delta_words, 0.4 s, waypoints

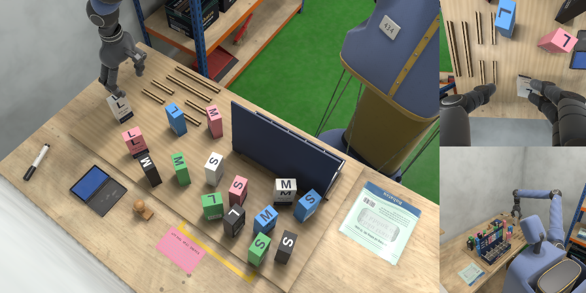R -317 832 736, -3 100 4, -62 1 -78, 65, tips 0 -45 177, 15 43 178, -15 43 178. Base. Camera 1916, -4 86 51, 100 5 0

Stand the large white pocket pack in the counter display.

R left 54 down 18 near 16 cw 10 tipleft 1 open 1t500500500i500500500m500500500 B500500500
